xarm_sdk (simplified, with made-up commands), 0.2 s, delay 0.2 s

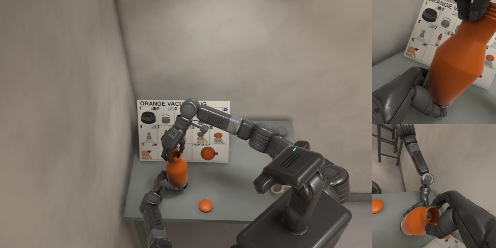R 572 -48 208, 0 0 -100, -2 100 0, 44, tips 15 16 124, 24 76 125, 6 74 126, -10 40 66, -22 39 60. L 572 -38 24, -17 -79 -59, -98 20 0, 85, tips 16 2 125, 24 -99 126, 6 -98 126, -10 -43 56, -22 -42 51. Base. Camera -180 473 1418, 53 -41 -74, -65 -76 -4
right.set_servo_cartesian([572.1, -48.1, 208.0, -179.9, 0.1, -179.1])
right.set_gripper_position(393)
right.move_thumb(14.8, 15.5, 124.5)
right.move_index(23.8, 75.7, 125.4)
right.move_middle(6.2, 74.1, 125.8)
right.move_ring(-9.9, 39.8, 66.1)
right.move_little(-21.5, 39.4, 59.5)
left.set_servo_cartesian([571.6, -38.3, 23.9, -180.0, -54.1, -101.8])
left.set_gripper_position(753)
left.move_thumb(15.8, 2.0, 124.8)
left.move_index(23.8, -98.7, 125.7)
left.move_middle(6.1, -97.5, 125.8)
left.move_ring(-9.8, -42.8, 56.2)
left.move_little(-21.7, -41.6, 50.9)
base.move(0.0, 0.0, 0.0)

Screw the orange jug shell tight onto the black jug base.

right.set_servo_cartesian([571.9, -50.2, 207.2, -179.6, 0.0, -220.0])
right.set_gripper_position(229)
right.move_thumb(17.5, 38.1, 120.0)
right.move_index(22.8, 64.6, 123.3)
right.move_middle(6.2, 64.8, 122.1)
right.move_ring(-9.9, 40.0, 62.3)
right.move_little(-20.4, 39.5, 56.2)
left.set_servo_cartesian([571.5, -38.5, 23.8, -180.3, -54.0, -101.5])
left.set_gripper_position(620)
left.move_thumb(17.4, -28.4, 124.8)
left.move_index(22.6, -85.5, 127.5)
left.move_middle(6.4, -80.2, 125.1)
left.move_ring(-10.0, -42.6, 56.0)
left.move_little(-21.3, -41.6, 50.8)
base.move(0.1, -0.1, 0.0)
